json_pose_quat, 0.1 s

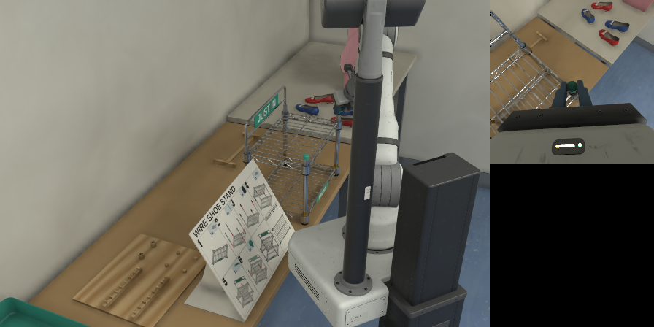R 686 -274 284, 66 -4 -75, -6 -100 0, 19. Base. Camera -944 767 1196, 80 -33 -51, -40 -92 -3
{"arm": {"position": [0.686, -0.274, 0.284], "rotation": [0.011, 0.935, -0.027, 0.353], "gripper": 0.019}, "base": [0.000, 0.000, 0.000]}

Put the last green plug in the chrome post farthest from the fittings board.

{"arm": {"gripper": 0.012}}
